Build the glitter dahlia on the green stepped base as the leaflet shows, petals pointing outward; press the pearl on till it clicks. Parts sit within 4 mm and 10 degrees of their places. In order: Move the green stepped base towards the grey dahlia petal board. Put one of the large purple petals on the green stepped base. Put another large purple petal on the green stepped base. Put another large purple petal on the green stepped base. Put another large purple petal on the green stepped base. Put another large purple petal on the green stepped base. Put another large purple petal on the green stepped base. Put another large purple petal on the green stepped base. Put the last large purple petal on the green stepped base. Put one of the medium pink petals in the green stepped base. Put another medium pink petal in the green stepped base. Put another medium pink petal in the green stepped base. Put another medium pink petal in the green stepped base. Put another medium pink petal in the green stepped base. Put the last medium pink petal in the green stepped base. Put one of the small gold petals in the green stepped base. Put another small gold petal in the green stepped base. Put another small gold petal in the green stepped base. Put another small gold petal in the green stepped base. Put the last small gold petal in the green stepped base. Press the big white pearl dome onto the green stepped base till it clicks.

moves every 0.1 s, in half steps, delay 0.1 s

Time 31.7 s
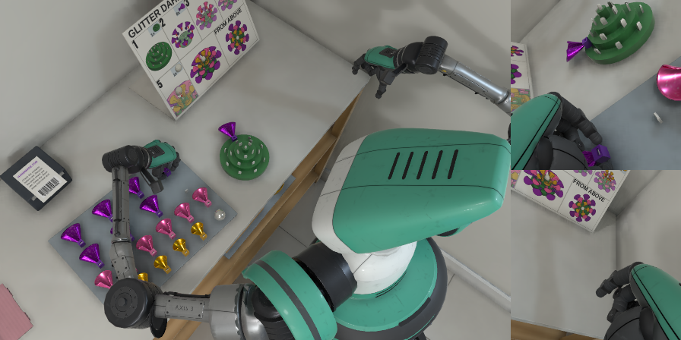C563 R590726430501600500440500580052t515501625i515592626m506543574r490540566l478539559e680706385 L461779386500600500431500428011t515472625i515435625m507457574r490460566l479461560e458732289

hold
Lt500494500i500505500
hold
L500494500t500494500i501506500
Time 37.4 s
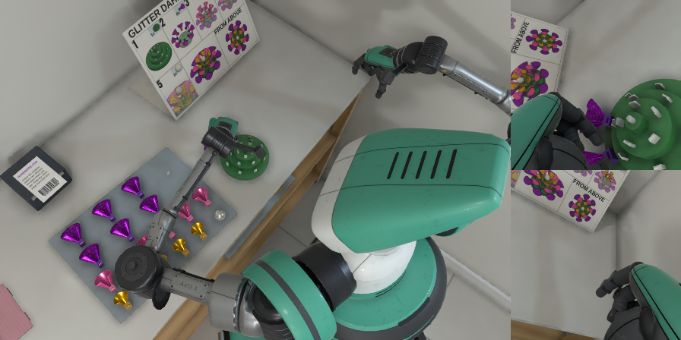C563 R590726431501600500440500580052t515501625i515592626m506543574r490540566l478539559e680707385 L500768404489599502479500402004t515467623i516438624m506457572r490460564l479460558e460729304

L480446476499506498500t499506501i499496501
L459458451498514496500
L438474425498522496500t500502500
L420488405497528495500
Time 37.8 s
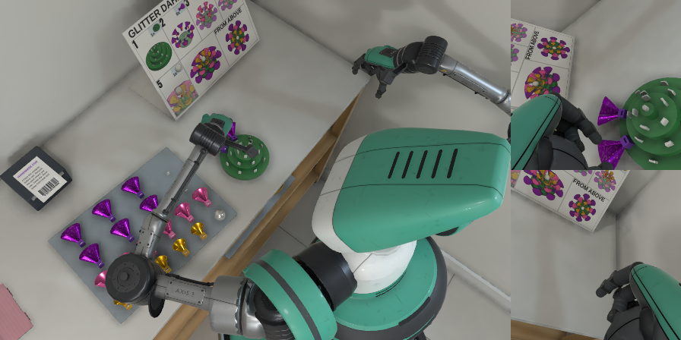C563 R590726431501600500440500580052t515501625i515592626m506543574r490540566l478539559e680707385 L492759395491600503470500405012t515472624i515434625m506457574r490460566l478461559e457725294

L412498394497532493500
L407500389497534493500
L407502389497534493500
L406502392495534494500
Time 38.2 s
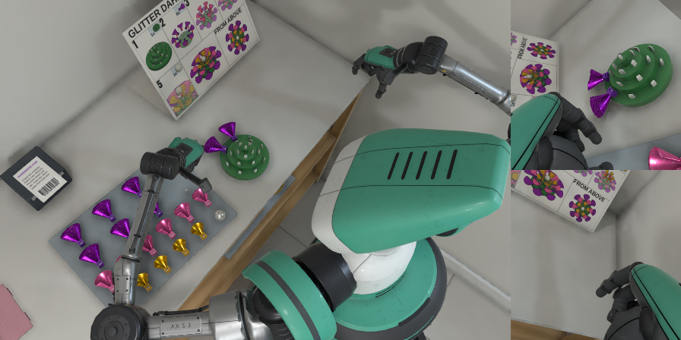C563 R590726430501600500440500580052t515501625i515592626m506543574r490540566l478539559e680707385 L474759373496600503449501414012t515472624i515434625m506457574r490460566l478461559e457721269

L414506399494532496500
L426512414494528496500
L448522436496520495500
L469532464496512497500
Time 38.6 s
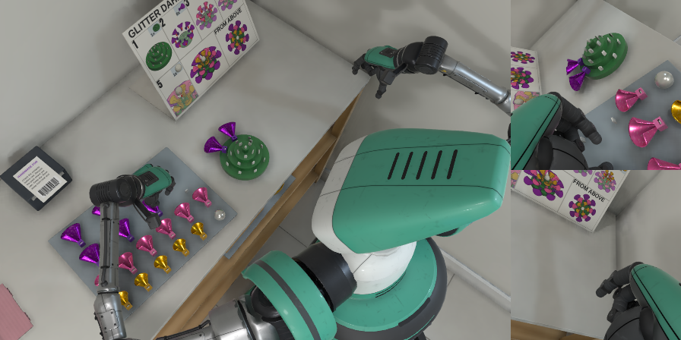C563 R590726430501600500440500580052t515501625i515592626m506543574r490540566l478539559e680707385 L459761356500600501433501425012t515472624i515434625m506457574r490460566l478461559e459717258

L485540483
L495540494
L499536498e500500500
L500526500
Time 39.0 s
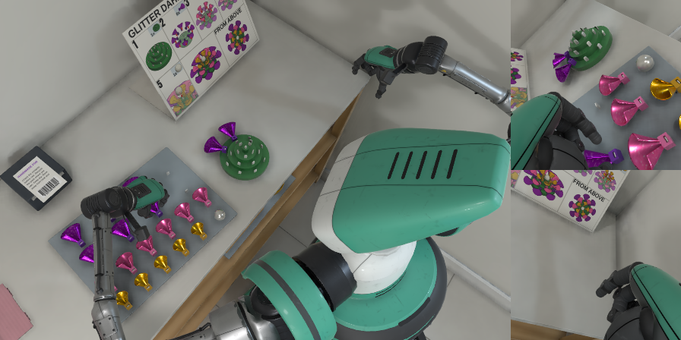C563 R590726431501600500440500580052t515501625i515592626m506543574r490540566l478539559e680707385 L458769353500600500432500427012t515472624i515434625m506457574r490460566l478461559e460718257

L498514501
L500508500
hold
hold
